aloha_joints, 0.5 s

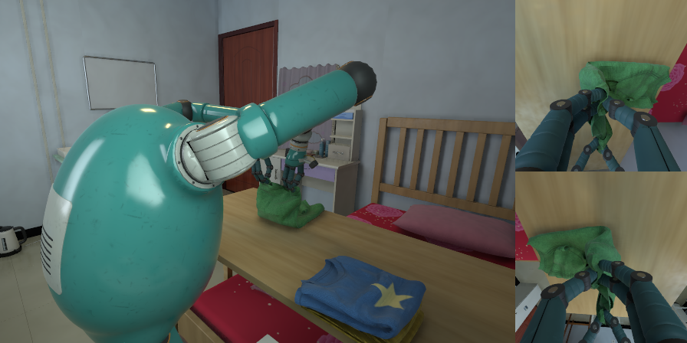R joints 123 49 -106 100 114 -54 -118, 482 -38 975, 7 21 -98, -100 -5 -8, 0, tips 0 -12 146, 12 4 147, -12 2 147. L joints 101 59 -78 107 96 -72 -107, 475 90 976, 11 -20 -97, 99 7 10, 0, tips 0 8 146, 12 -3 146, -12 -5 148. Torso joints 464. Base. Camera -276 -666 1273, 66 71 -24, 73 -68 1
[1.756, 1.030, -1.363, 1.869, 1.673, -1.255, -1.863, 0.00, 0.000, 0.008, 0.146, 0.012, -0.003, 0.146, -0.012, -0.005, 0.148, 2.138, 0.860, -1.851, 1.740, 1.991, -0.946, -2.060, 0.00, 0.000, -0.012, 0.146, 0.012, 0.004, 0.147, -0.012, 0.002, 0.147, 0.464, 0.000, 0.000, 0.000]

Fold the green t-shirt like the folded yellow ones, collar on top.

[1.737, 0.939, -1.359, 1.609, 1.671, -1.264, -2.043, 0.00, 0.000, 0.000, 0.142, 0.012, 0.001, 0.145, -0.012, 0.004, 0.144, 2.062, 0.761, -1.822, 1.463, 2.026, -0.997, -2.223, 0.00, 0.000, -0.003, 0.142, 0.012, -0.002, 0.144, -0.012, -0.006, 0.143, 0.464, 0.000, 0.000, 0.000]
